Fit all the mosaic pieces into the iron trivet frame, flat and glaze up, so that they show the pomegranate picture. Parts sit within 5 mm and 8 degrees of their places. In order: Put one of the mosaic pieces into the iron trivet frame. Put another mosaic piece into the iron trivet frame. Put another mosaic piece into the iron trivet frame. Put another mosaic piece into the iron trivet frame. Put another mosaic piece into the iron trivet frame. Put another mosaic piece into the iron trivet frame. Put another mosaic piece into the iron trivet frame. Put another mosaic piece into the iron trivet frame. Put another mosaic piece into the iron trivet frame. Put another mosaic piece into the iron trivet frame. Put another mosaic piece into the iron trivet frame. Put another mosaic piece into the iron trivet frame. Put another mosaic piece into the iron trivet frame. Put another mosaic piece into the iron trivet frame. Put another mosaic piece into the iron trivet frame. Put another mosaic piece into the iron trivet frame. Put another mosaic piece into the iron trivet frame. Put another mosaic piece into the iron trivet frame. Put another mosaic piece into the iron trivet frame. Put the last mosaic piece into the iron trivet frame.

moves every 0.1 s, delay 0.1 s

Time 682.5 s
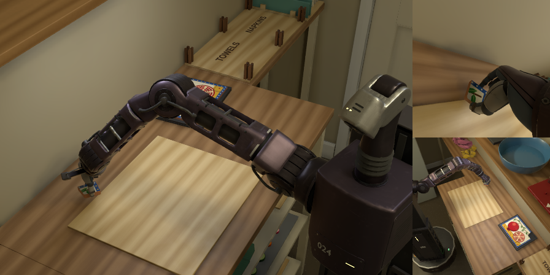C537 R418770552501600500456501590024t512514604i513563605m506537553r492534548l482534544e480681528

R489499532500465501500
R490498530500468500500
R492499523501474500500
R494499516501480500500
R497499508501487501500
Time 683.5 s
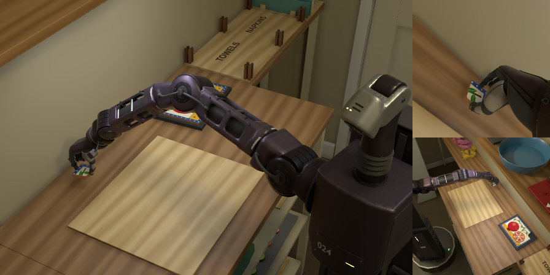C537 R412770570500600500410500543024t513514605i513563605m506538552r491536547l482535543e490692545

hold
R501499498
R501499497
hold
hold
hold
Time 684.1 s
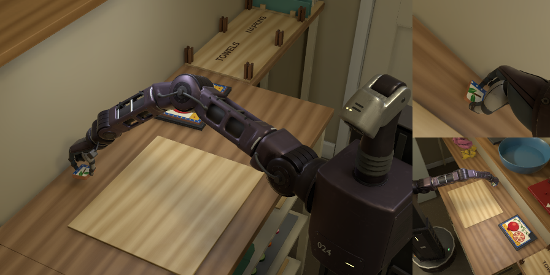C537 R412770569500600500410500543024t514514605i513563605m506538552r491536547l482535543e490692545

B499500500
B494498500
B487496500
B479494500
B472492500
B464490500
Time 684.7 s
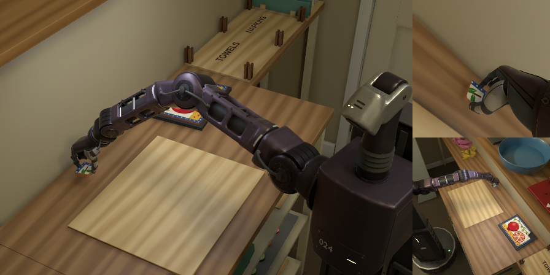C537 R414770573500600500410500543024t514514605i513563605m506538552r491536547l482535543e492692549

B458488500
B452486500
B447485500
B441483501
B438482501
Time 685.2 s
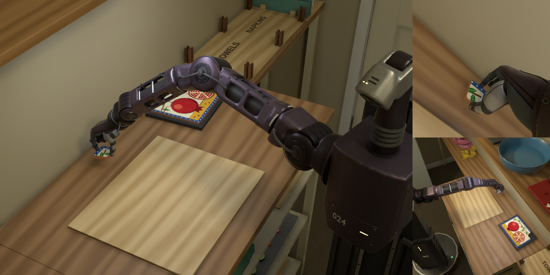C537 R425770593500600500410500543024t514514605i513563605m506538552r491536547l482535543e503692570

B434481500
B431481500
B428480500
B427479501
B427479500
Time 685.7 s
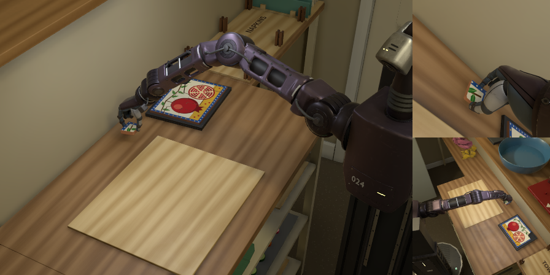C537 R444770628500600500410500543024t514514605i513563605m506538552r491536547l482535543e523692608

B427479500
B428479500
B431480500
B432480500
B436482500
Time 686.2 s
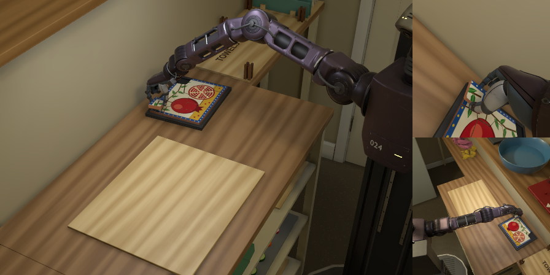C537 R462770662500600500410500543024t514514605i513563605m506538552r491536547l482535543e541692641

B440483501
B445484501
B450485500
B455487500
B462489500
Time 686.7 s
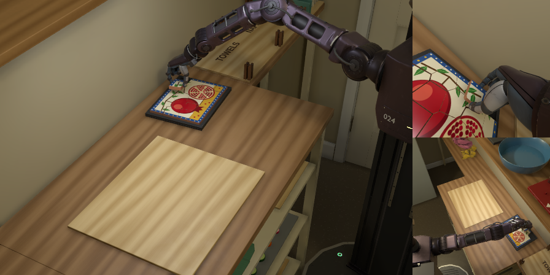C537 R475770687500600500410500543024t514514605i513563605m506538552r491536547l482535543e553692663

B469491500
B476494500
B483496500
B491498500
hold
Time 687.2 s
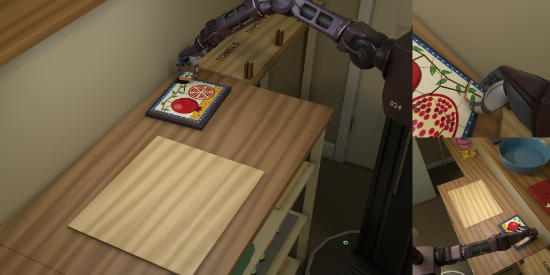C537 R483770700500600500410500543024t514514605i513563605m506538552r491536547l482535543e560692676

hold
hold
hold
hold
R491506504
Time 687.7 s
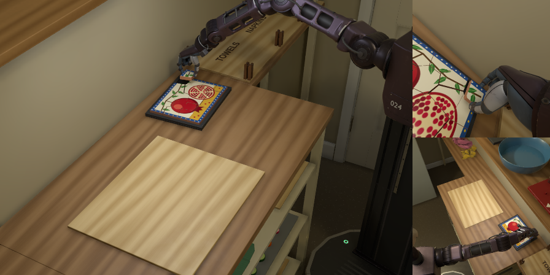C537 R483770701500600500410500543024t514514605i513563605m506538552r491536547l482535543e561692677

R483513507
R485515506
R494510502500500500500
R501504499t500512498
R502502498
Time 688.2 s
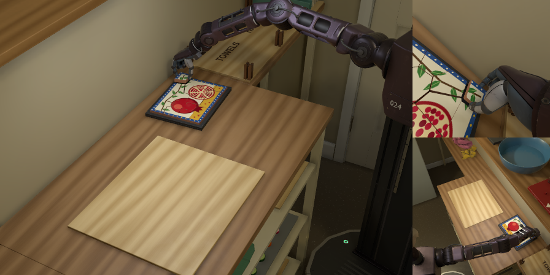C537 R478775703500600500410500543024t514514605i513563605m506538552r491536547l482535543e558703676

R502501498
R502501497
hold
R502499497
R502499498
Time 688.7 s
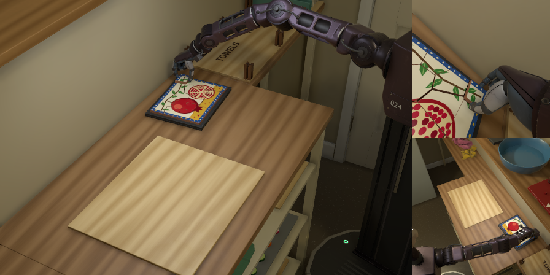C537 R478776703500600500409500543024t513514605i513563605m506538552r491536547l482535543e558703677

R501500498
hold
hold
hold
hold
R501499498500501500500t500509499i500491499
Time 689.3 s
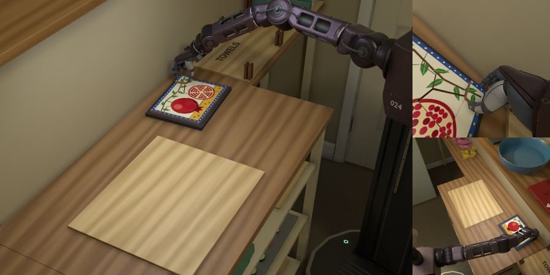C537 R478776703500600500410500543024t513514605i513563605m506538552r491536547l482535543e558703676

Rt500503500i500497500
Rt500499500i500501500
Rt500497500i501503500
Rt500496500i500504500
Ri500503500m500499501r500499501l500499501
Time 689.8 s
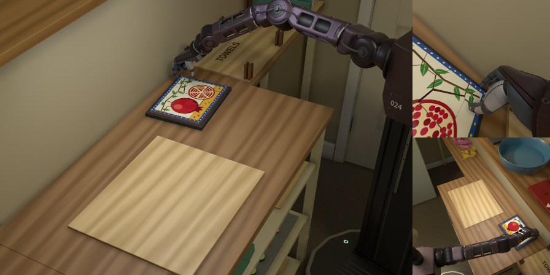C537 R478776702500600500410500543027t513512605i513566606m506538552r491536547l482535543e558703676

Rt500499500m500499505r500499504
Rr500499503l500498504
Rm500500505r500499505l500499503
R501497498m500500505r500499504
R501493498r500499504l501500501
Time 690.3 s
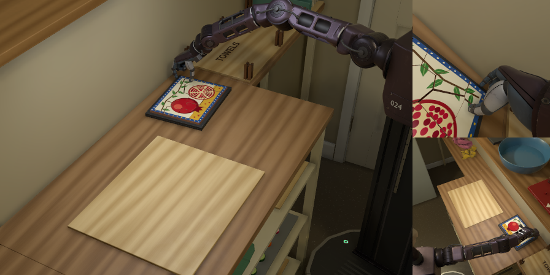C537 R478776702500600500410500543030t513510605i513568606m506537558r492534552l482533546e558703676

R501488498m500500503r500500502l501500501
R503485498t500494500i500506500l500500501
R509481495t500482499i500518499r500500501l500500501
R516476491t500480498i500520498l500500501
R526468485l500500501
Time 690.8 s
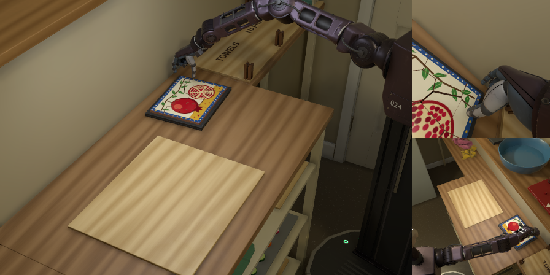C537 R480770702500600500410500543047t513499605i513580606m506537562r492534555l482533548e559698677

R534462480i500505499l500500501
R539457478l500500501
R538458479
R532464482l501500501
R525472486
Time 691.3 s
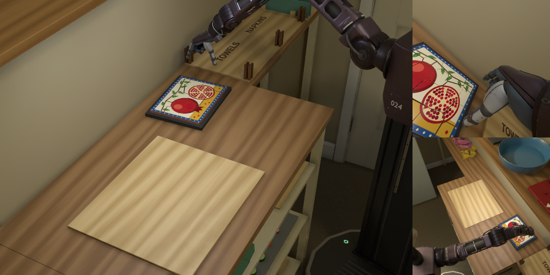C537 R497750692499600500410499543061t513489603i513589604m506537562r492534556l482533549e569664670

R515484491
hold
hold
hold
hold
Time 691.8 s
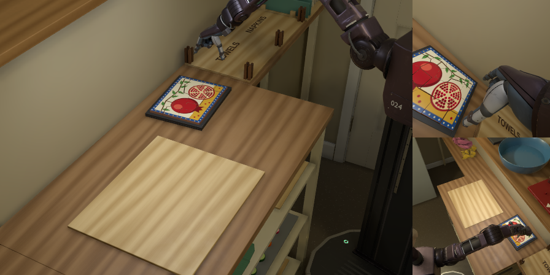C537 R500746691500600500410500543061t513489603i513589604m506537562r492534556l482533550e572660668

hold
hold
hold
hold
hold
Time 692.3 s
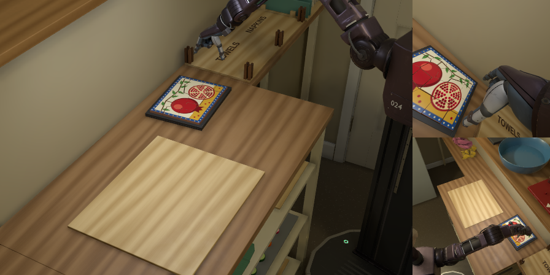C537 R500746690500600500410500543061t513489603i513589604m506537562r492534556l482533550e572660668

hold
hold
hold
hold
hold
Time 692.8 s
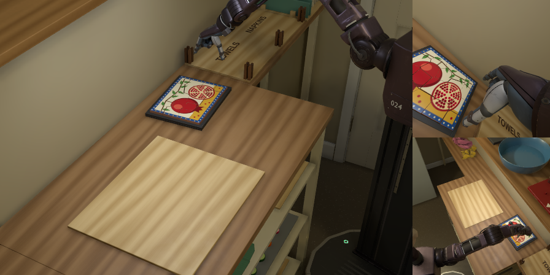C537 R500746690500600500410500543061t513489603i513589604m506537562r492534556l482533550e572660668

done
